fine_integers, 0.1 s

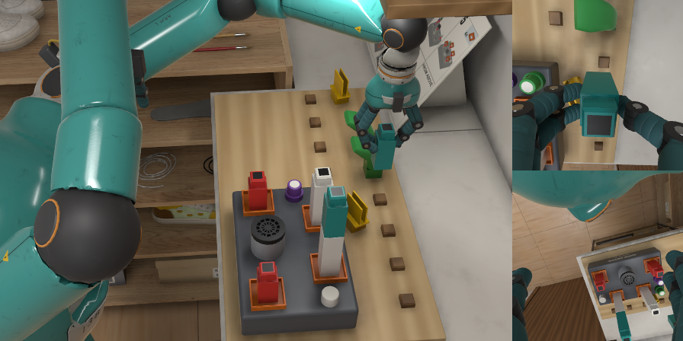R 216 44 400, 0 0 -100, 0 100 0, 126, tips 0 -75 146, 12 74 147, -12 74 147. L 585 321 182, 0 1 -100, 98 21 1, 26, tips 0 23 145, 12 -21 147, -12 -21 146. Base. Camera 495 -622 1030, -10 70 -71, 99 14 0
21633,4402,40046,-21,31402,19,12610,0,-7490,14558,1151,7363,14674,-1152,7364,14674,58525,32059,18171,-19754,-24398,-144,2622,0,2267,14485,1151,-2073,14653,-1152,-2056,14626,0,0,0

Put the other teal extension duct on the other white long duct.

21639,4366,40055,-15,31397,24,12610,0,-7487,14560,1151,7360,14675,-1151,7360,14675,56617,30153,22258,-19740,-24365,-132,1168,0,262,13702,1151,-458,14069,-1151,-469,14036,4,1,0
